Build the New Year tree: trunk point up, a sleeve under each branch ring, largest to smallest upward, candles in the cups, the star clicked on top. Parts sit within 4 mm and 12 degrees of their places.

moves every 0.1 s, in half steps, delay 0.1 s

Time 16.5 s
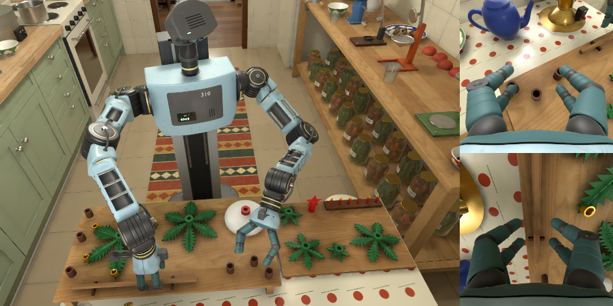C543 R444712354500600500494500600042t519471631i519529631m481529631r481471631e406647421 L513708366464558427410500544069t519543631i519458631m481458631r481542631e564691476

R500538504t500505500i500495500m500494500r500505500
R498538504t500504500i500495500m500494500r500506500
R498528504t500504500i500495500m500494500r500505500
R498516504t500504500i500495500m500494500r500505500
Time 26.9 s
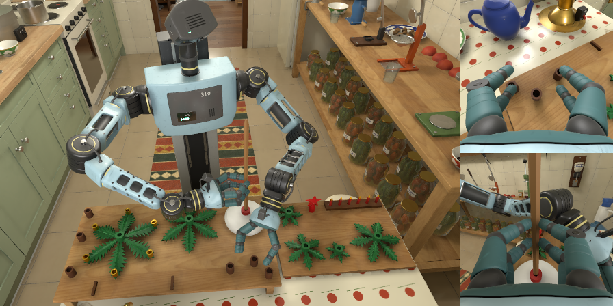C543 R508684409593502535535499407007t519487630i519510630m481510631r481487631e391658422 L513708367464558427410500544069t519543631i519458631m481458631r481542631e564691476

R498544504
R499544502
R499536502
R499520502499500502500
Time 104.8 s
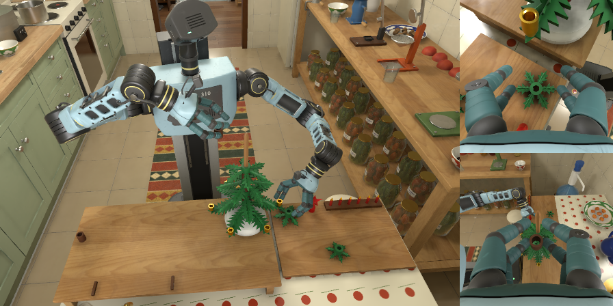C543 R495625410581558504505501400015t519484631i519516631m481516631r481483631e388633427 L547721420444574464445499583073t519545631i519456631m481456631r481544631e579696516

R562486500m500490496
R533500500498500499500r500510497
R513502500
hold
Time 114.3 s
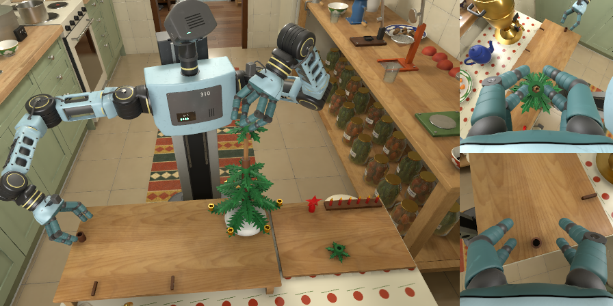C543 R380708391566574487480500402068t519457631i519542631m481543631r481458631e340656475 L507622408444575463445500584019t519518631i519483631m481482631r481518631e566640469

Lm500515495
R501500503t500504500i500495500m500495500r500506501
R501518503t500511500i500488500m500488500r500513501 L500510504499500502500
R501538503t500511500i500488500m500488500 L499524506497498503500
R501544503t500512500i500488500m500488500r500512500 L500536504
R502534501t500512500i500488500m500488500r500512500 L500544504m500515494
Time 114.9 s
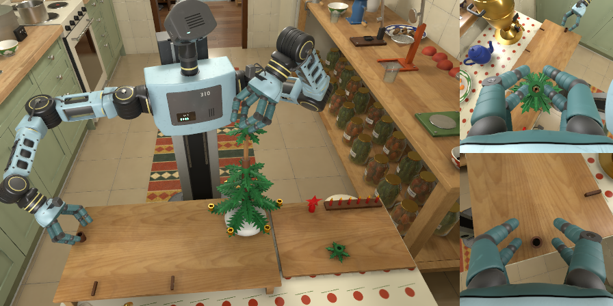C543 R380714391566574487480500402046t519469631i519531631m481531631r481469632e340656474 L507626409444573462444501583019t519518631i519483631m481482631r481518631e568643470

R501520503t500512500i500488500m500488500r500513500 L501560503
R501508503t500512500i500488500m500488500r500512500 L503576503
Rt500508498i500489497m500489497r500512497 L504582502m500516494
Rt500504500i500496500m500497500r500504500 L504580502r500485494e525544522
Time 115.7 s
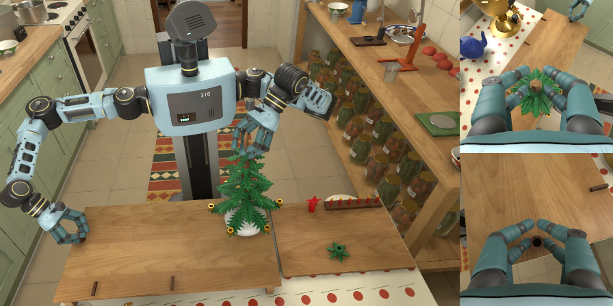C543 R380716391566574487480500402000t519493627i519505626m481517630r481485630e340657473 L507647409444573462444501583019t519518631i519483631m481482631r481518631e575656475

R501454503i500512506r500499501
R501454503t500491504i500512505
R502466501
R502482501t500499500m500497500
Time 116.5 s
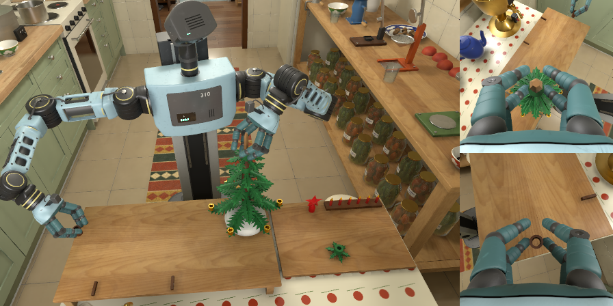C543 R380708391566574487480500402016t519484631i519516631m481517632r481482632e340656475 L507648409444573462444501583019t519518631i519483631m481482631r481518631e575657475

Rr500504499
hold
Rm500496498r500505498
hold
hold
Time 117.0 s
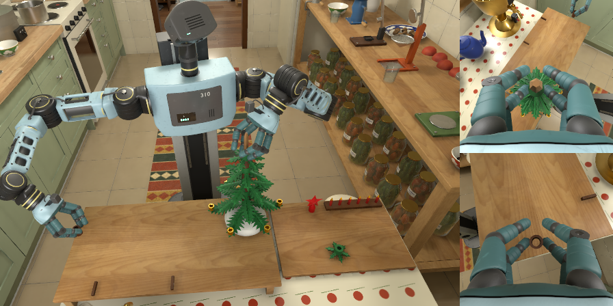C543 R380708391566574487480500402016t519484631i519516631m481517632r481482631e340656475 L507648409444573462444501583019t519518631i519483631m481482631r481518631e575657475

Rm500495498r500505498
R507492503 Lt500511500i500489500m500506496r500495496
R522480505r500506498 Lt500523500i500477500m500491498r500510498
R542462508 Lt500525500i500475500m500482499r500518499
R567442513 L504498502i500481500m500478500r500522500
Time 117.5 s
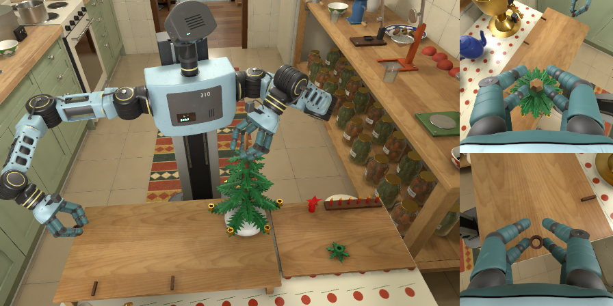C543 R381707392565574487480500402016t519484631i519516631m481517631r481483631e340656475 L507648409444573462444501583036t519527631i519474631m481481630r481520630e575657475

R590422515m500495498 L506492505m500480501r500519501
R606406518 L511478509
R619396519m500494498r500507498 L528470520r500507501
R622394521 L559472534
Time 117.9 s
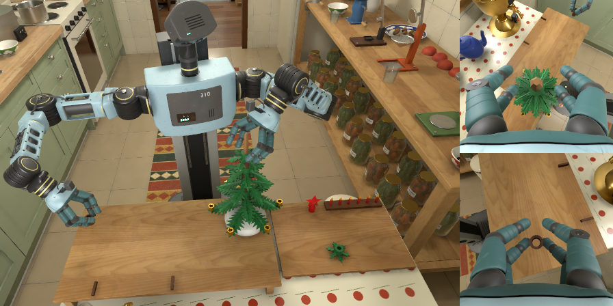C543 R395694394565575486480500402016t519484631i519516631m481517631r481483631e340655475 L508646409444573462444501583071t519544631i519456631m481459631r481541631e575656475

R622392521 L593486538499492502500m500498500
R623392523r500508498 L624504528497482503500
R624392521e531494422 L642524507495470502500
R624394521e540482413 L648542488494462504500
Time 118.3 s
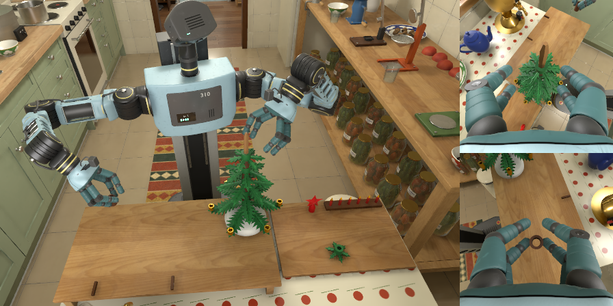C543 R417675397565575487480500402016t519484631i519516631m481517631r481483631e342656467 L522643414445572459440501580072t519544631i519456631m481456631r481545631e581657484

R623394519e552468405 L645560476492458503500
R622396521r500508498e562468403 L639576471492454503500
R624398521m500493498e577456403 L628592466492452503500
R627400520 L615604460492452503500
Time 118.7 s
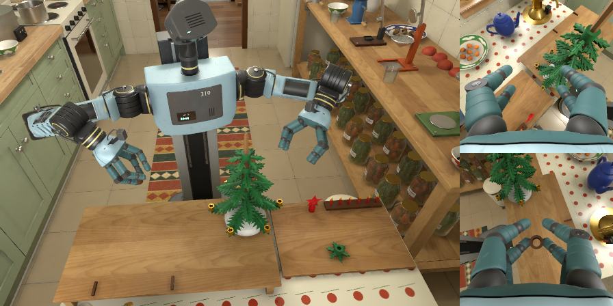C543 R439656400565575487480500402016t519484631i519516631m481517631r481483631e351652450 L548653410455569443423502563072t519544631i519456631m481456631r481545631e588661501

R631406520 L599618457490452502500
R633412521 L582630454490452502500
R637416523r500509497 L568640452490454502500
R640422522m500492498e620430458 L556644451489456504500
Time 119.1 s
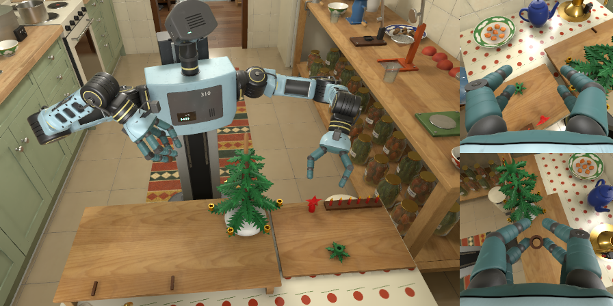C543 R462639404565575487480500402016t519484631i519516631m481517631r481483632e368642434 L568673402473565429407503538072t519544631i519456631m481456631r481545631e590665513

R640426520 L547648451489456504500
R643432519 L540650450491456505500
R639442519 L535642452492460503500
R628456514 L528630453493466501500
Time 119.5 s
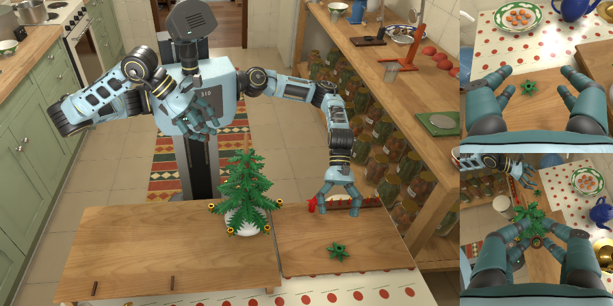C543 R488626407565575487480500402016t519484631i519516631m481517631r481483632e392629428 L578699393491560421401501512072t519544631i519456631m481456631r481545631e589671513

R604474508m500491498 L518606460495476502500e479552460
R573492503 L508576468496486500500e481538465
R542504499 L501546478
R517506497m500491497 L496520489498496499500
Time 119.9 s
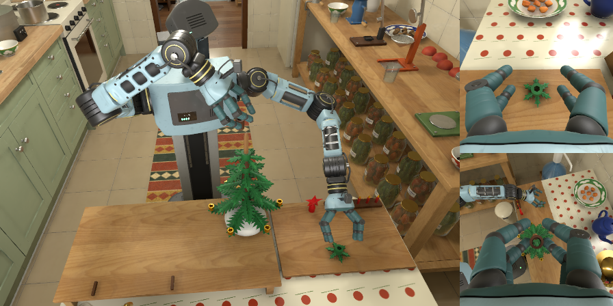C543 R509620410564575487480500402016t519484631i519516631m481517632r481483632e411622430 L584720385504558418400500495072t519544631i519456631m481456631r481545631e585680507

L494506495500498500500
Rr500509496
hold
Rm500491496r500510496
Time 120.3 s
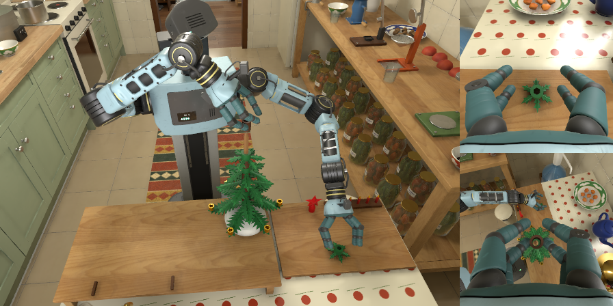C543 R511621409565575487480500402016t519484631i519516631m481517632r481483631e413622430 L583723384505558418400500494072t519544631i519456631m481456631r481545631e584682505

L497498501
Rm500490496
hold
hold
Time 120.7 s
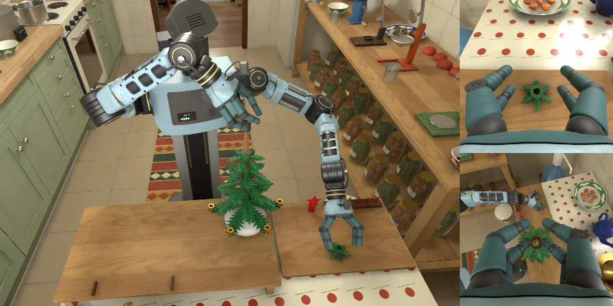C543 R511621409565574487480500402016t519484631i519516631m481517631r481483631e413622430 L583723384505558418400500494072t519544631i519456631m481456631r481545631e584682505

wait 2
R495500502 L494498499
R493500501
hold
R495498502r500511496
hold
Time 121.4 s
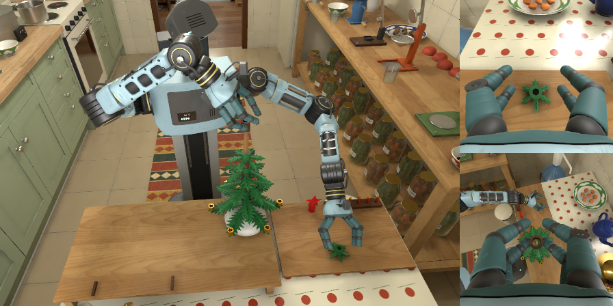C543 R511621409565574487480500402016t519484631i519516631m481517631r481483631e412623429 L583723383505558418400500494072t519544631i519456631m481456631r481545631e584682504

hold
hold
R498510505m500489496 L498516504500496500500t500492500i500508500m500509500r500492500
R500522509499500497500 L498532504500494500500t500488500i500512500m500513500r500489500
R501530507e485512493 L498538504500494500500t500488500i500512500r500489500
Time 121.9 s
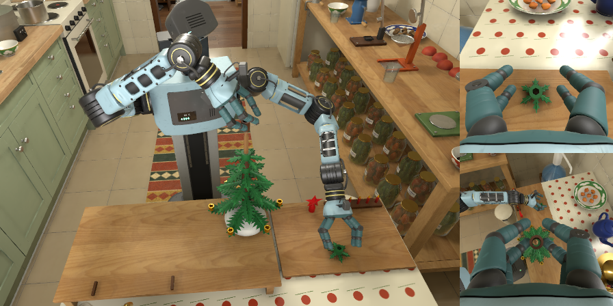C543 R511622409565574487480500402016t519484631i519516631m481516631r481483631e412623429 L583724383506558418400500493066t519541631i519459631m481459631r481542631e584682504

R498534504 L499530502t500488500i500512500m500512500r500488500
R497546501 Lt500488500i500512500m500512500r500488500
R497560501r500512496 L497504501500498500500t500488500i500512500m500512500r500488500
R498566499 L497500501t500494500i500512500m500511500r500487500
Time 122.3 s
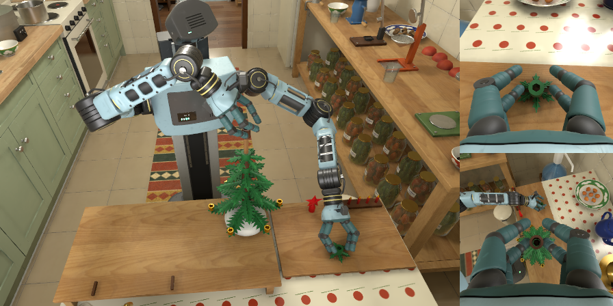C543 R511631410566574486480499402016t519484631i519516631m481516631r481483631e408627427 L583729384508558419400500491033t519524631i519474631m481475631r481526632e583685504

R497564501 Lt500494500i500505500m500505500r500494500
R496548500 Li500505500m500505500r500494500
R497534501 L499496502t500492497i500510496m500510496r500489496
R497518501 L499486502t500486494i500521491m500521491r500478490
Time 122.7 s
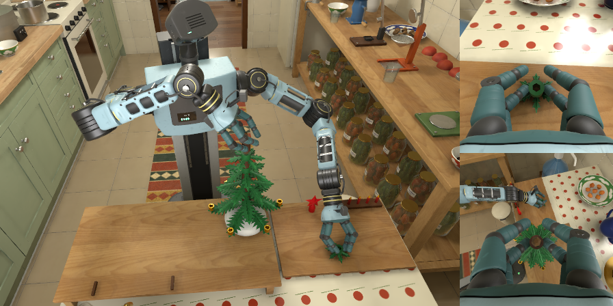C543 R511640409566574486480500402016t519484631i519516631m481516631r481483631e406631425 L583730383508558419400500490021t519518631i519481631m481481631r481520632e583685504

L497474501t500500501i500500501m500502500r500498499
L497460501t500504502i500494503r500499500
L497454503
Rm500488496 L497456503
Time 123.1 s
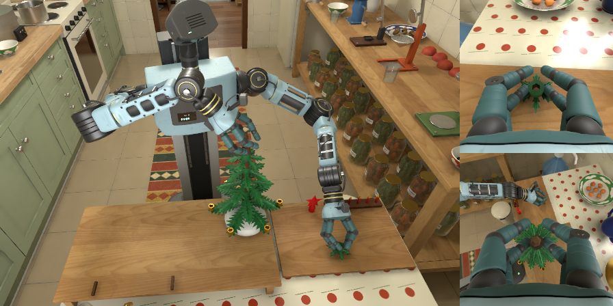C543 R512642409566574486480500402016t519484631i519516631m481516631r481483631e405632425 L583725383508558419401500490013t519515631i519486630m481481631r481519631e583684504

L499466502m500503500r500497500
Rr500513496 L499478502t500501500r500496500
L497488501m500504500
Lm500504499r500496499
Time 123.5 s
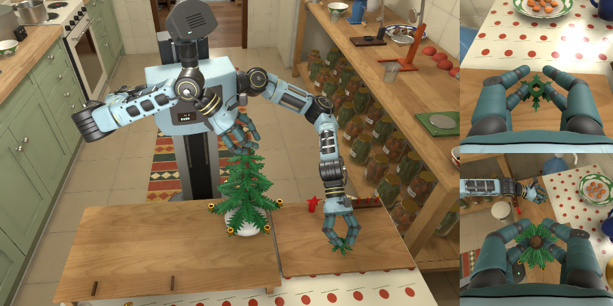C543 R512642409566574486480500402016t519484631i519516631m481516631r481484631e405632425 L583720384508558419400500490018t519517631i519483631m481481632r481519632e584682505

Lm500505499r500496499
Lr500495498
Lm500505498
hold
Lm500506498r500495498
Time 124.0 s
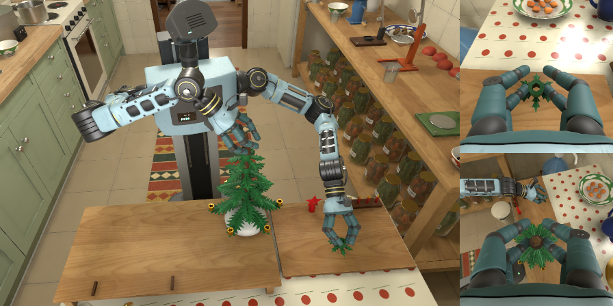C543 R512642409566574486480500402016t519484631i519516631m481516631r481484631e405632425 L583720384508558419400500490019t519517631i519483631m481481632r481519632e584682505

Lm500506498r500494498
hold
Rr500513495
Rt500494500i500506500m500494497r500507496 L497496501m500506498
Rt500483500i500517500m500507498r500494497 L494482504498504499500m500507497r500493498
Rm500510498r500491498 L488462508498508499500
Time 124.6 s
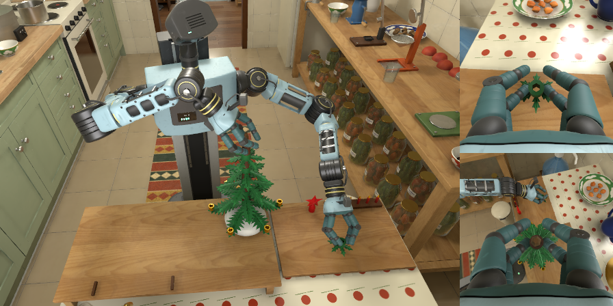C543 R511642409566574486480500402018t519483631i519517631m481517631r481484631e405632425 L583720384508558419400500490019t519517631i519483631m481481632r481519631e584682505

Rm500512499r500488499 L480434515500516500500
R495496502m500511501r500488501 L473408521500522500500
R489484504m500508501r500491501 L464382525500528500500m500507498r500492498e519448517
R480472506m500505501r500494501e490486507 L458366529500532500500
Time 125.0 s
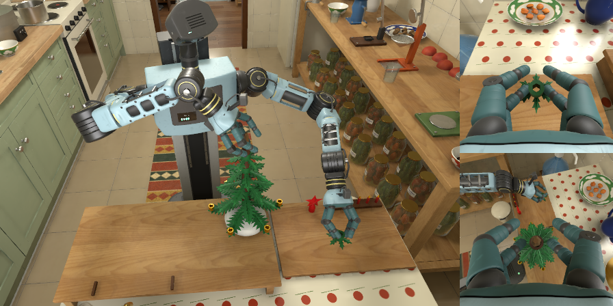C543 R511642409566574486480500402049t519467631i519532631m481528630r481473630e405632425 L580710385502557418400500498019t519517631i519483631m481482631r481519631e586678507

R450470513m500503501r500497501 L455356530500534500500m500508498
R426480517r500498501 L455352532500536500500r500492497
R419496518499500497500 L453352531500538500500
R429510516498500495500 L453350531500538500500r500491497
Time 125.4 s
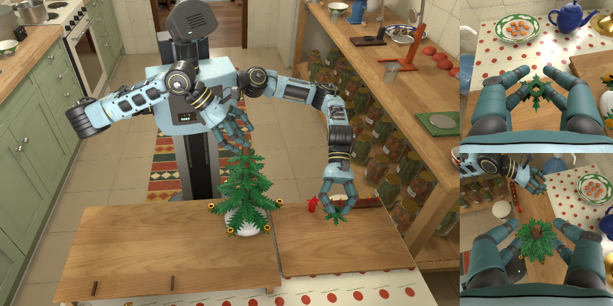C543 R503637411566573486480499402050t519467631i519533631m481533631r481467631e396631426 L572682391484557420402500520019t519517631i519483631m481482631r481518631e589668509

R450520513498500495500 L449354530500538500500m500509498
R465524508500500496500 L444356532500538500500
R460534506499500493500 L434362534500538500500
R444544503499498488500 L422368535500538500500r500491497
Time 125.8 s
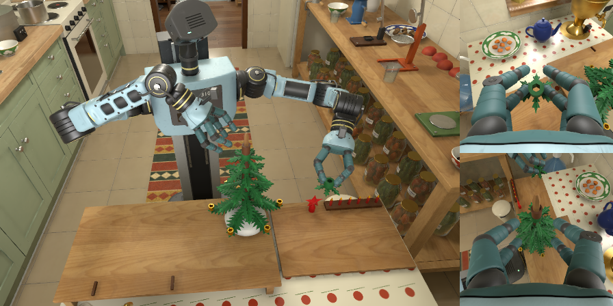C543 R495640413569571485480499402050t519467631i519533631m481533631r481467631e389635427 L564660396468557425408500539019t519517631i519483631m481482632r481518631e588665504

R416560497498498481500e391566532 L408378537500538500500m500510497
R391570492497498477500e369578557 L396386536500538500500
R374576487496498474500e357582587 L384398537500538500500r500490497
R364578484495498473500e360570619 L378410537500538500500m500510496
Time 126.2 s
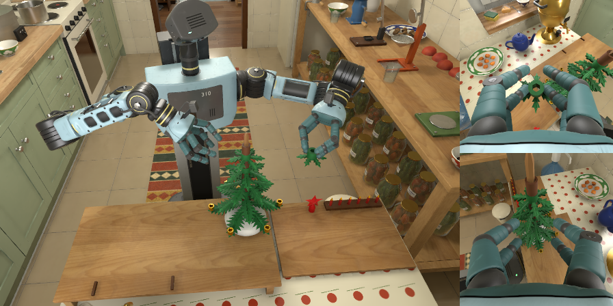C543 R482650412576563484480499402050t519467631i519533631m481533631r481467631e371645432 L549638402452557434419500559019t519517631i519483631m481482632r481518631e585659493

R361578481495498473500 L373424537500538500500
R360576478495500473500 L372436536500536500500e459460440
R361574476496500474500 L379456529499530502500m500510496e463468450
R360572474496500474500 L394476520499524502500r500489497
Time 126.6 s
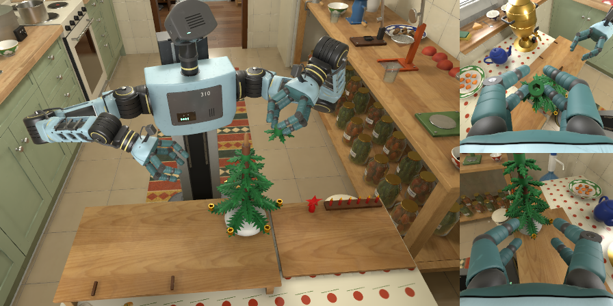C543 R458663409586549483481500402050t519467631i519533631m481533631r481467631e347656455 L526623408438558447435501576019t519517631i519483631m481482631r481518631e579651481

R360572474495500473500 L424496507499516502500m500511497
R362572475495500473500 L452508498
R375566476495500473500e490514555 L477510496500504500500e493508490
R391556479495500478500e496538533 L492506499m500511496e497502497
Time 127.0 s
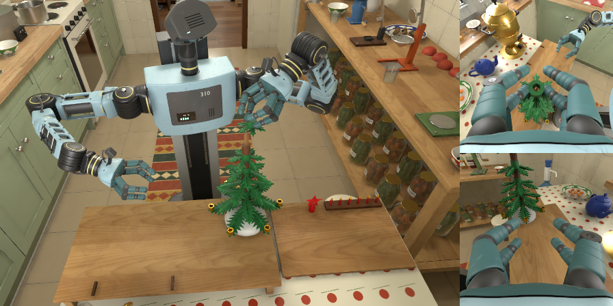C543 R433676404593533482481500402050t519467631i519533631m481533631r481467631e340655477 L510621410432558454444500583019t519517631i519483631m481482631r481518632e574649475

R419542485497498483500e499548517 Lr500488496
R444530492498498490500e502540505
R469518495498498495500e502526501 Lm500511496
hold
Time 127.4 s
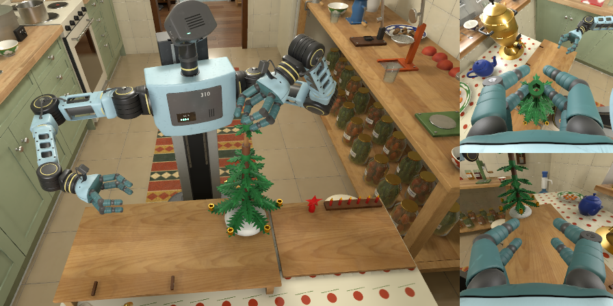C543 R417684401596521482482500402050t519467631i519533631m481533631r481467631e339662482 L509622410432558455445500583019t519517631i519483631m481482631r481518632e574649474

R497502501500500500500 Lm500512496
hold
Lr500487495
hold
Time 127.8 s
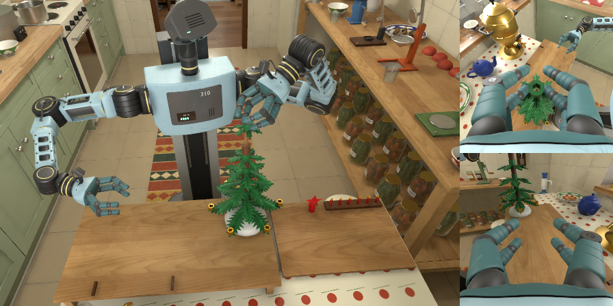C543 R415685401596520482482500402050t519467631i519533631m481533631r481467631e339663483 L509622410432558455445500583019t519517631i519483631m481482631r481518632e574649475

hold
hold
R503498503
R505496502 L505500504m500513496r500487495
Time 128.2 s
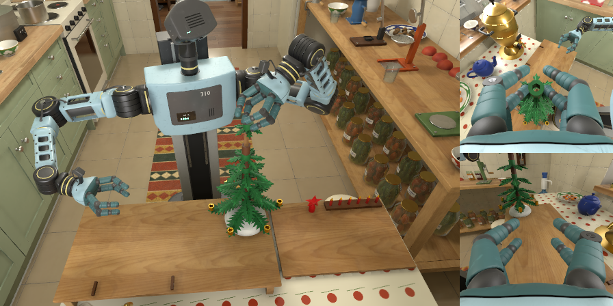C543 R415685401596521482482500402050t519467631i519533631m481533631r481467631e339663483 L509622410432558455445500583019t519517631i519483631m481482631r481518631e574649475

hold
R504498502
Lm500513495r500487495
hold
Lm500514495
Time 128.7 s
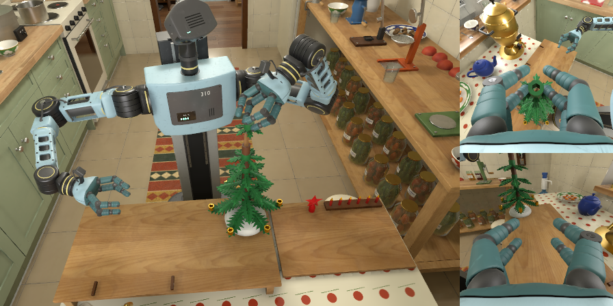C543 R416685401596521482482500402050t519467631i519533631m481533631r481467631e339663482 L509622410432558455445500583019t519517631i519483631m481482631r481518631e574649475

L500500504
L495508502497498501500
L490518502495498502500m500514495
L491528500r500486495
L497534503
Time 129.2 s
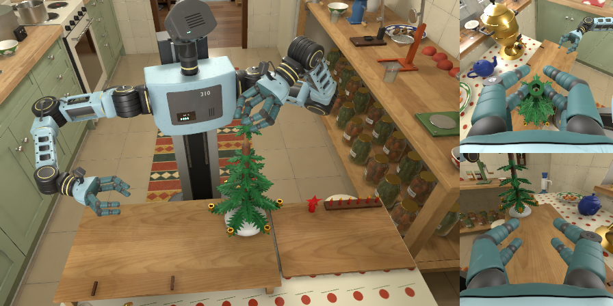C543 R416685401596521482482500402050t519467631i519533631m481533631r481467631e339663482 L508624410432557453444502583019t519517631i519483631m481482631r481518631e575651476

L501542503499500502500m500515495
L501546503
L502542501
L502532501m500515494
